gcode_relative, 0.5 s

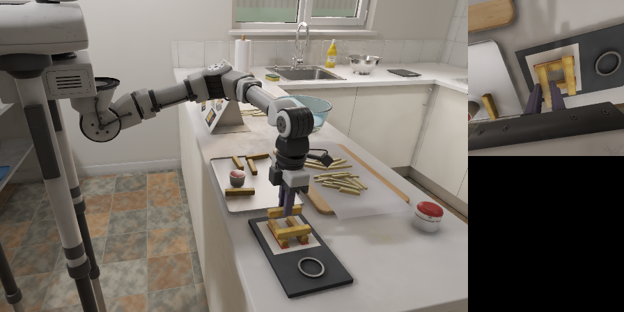R 617 -405 73, 0 0 -100, -14 -99 0, 17. Base. Camera 218 -952 542, 38 81 -45, 91 -41 3

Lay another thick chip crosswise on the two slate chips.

G91 G1 X0.4 Y1.2 Z-24.3 A0.1 B0.0 C0.5 S31.8
